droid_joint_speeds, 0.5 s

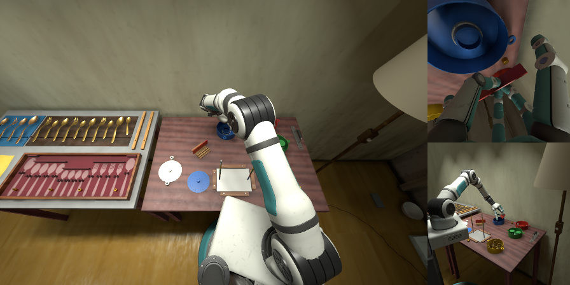R joints -41 58 74 -49 60 121, 658 300 107, 42 -50 -75, 48 -58 66, 3, tips 0 -8 143, 89 -29 145, 6 8 146, -7 8 145, -100 -32 140. Torso joints 655. Base. Camera 9 212 847, 51 17 -84, 32 -95 0

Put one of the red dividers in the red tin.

[0.07, -0.15, 0.08, 0.10, -0.04, -0.32, 1.00, 0.000, 0.000, 0.000, 0.000, 0.000, 0.000, 0.000, 0.000, 0.000, 0.000, 0.000, 0.000, 0.000, 0.000, 0.000, 0.000, 0.000, 0.000, 0.000]
